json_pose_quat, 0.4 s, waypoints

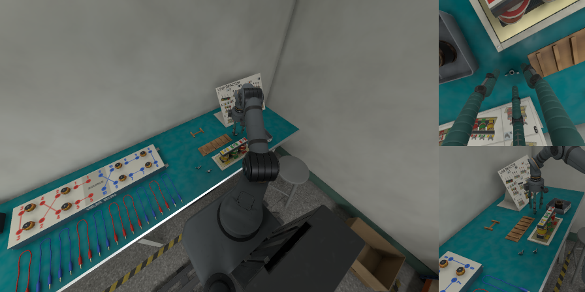R 534 -409 47, 1 -1 -100, -28 96 -1, 58. Camera 1 126 828, 50 -35 -79, -58 -82 0
{"arm": {"position": [0.534, -0.409, 0.047], "rotation": [0.003, -0.141, 0.990, -0.004], "gripper": 0.058}}

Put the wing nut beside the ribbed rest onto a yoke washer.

{"arm": {"position": [0.534, -0.408, 0.017], "rotation": [0.003, -0.141, 0.990, -0.005], "gripper": 0.038}}
